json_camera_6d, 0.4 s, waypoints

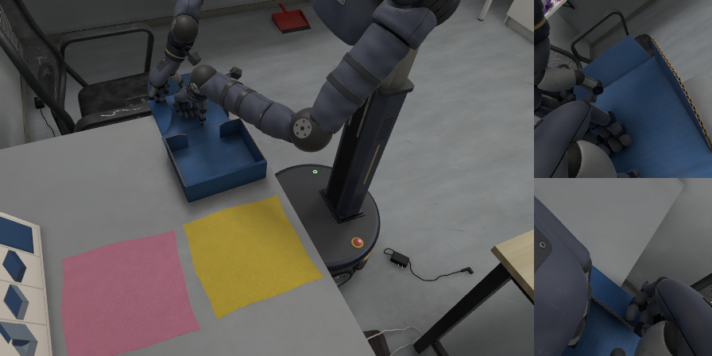R -294 -240 1229, 8 58 81, -88 42 -22, 21, tips 16 21 107, 17 70 106, 6 44 75, -10 40 66, -21 39 60. L -205 -183 1192, -3 66 75, 56 63 -54, 28, tips 15 -25 125, 21 -68 126, 4 -69 126, -13 -69 121, -28 -70 109. Base. Camera 1633, 6 -64 -77
{"right": {"position": [-0.294, -0.240, 1.229], "rotation": [0.470, 0.697, -0.542, -0.879, 0.423, -0.219], "gripper": 0.021, "thumb": [0.016, 0.021, 0.107], "index": [0.017, 0.070, 0.106], "middle": [0.006, 0.044, 0.075], "ring": [-0.010, 0.040, 0.066], "little": [-0.021, 0.039, 0.060]}, "left": {"position": [-0.205, -0.183, 1.192], "rotation": [0.828, -0.402, 0.390, 0.560, 0.630, -0.538], "gripper": 0.028, "thumb": [0.015, -0.025, 0.125], "index": [0.021, -0.068, 0.126], "middle": [0.004, -0.069, 0.126], "ring": [-0.013, -0.069, 0.121], "little": [-0.028, -0.070, 0.109]}, "base": [0.000, 0.000, 0.000]}

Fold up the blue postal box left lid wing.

{"right": {"position": [-0.293, -0.238, 1.235], "rotation": [0.470, 0.697, -0.542, -0.879, 0.426, -0.215], "gripper": 0.022, "thumb": [0.016, 0.020, 0.107], "index": [0.016, 0.072, 0.108], "middle": [0.006, 0.044, 0.075], "ring": [-0.010, 0.040, 0.066], "little": [-0.021, 0.039, 0.060]}, "left": {"position": [-0.204, -0.172, 1.199], "rotation": [0.827, -0.403, 0.392, 0.563, 0.612, -0.556], "gripper": 0.032, "thumb": [0.015, -0.025, 0.125], "index": [0.021, -0.075, 0.127], "middle": [0.004, -0.068, 0.126], "ring": [-0.013, -0.069, 0.121], "little": [-0.028, -0.070, 0.109]}, "base": [0.000, 0.000, 0.000]}
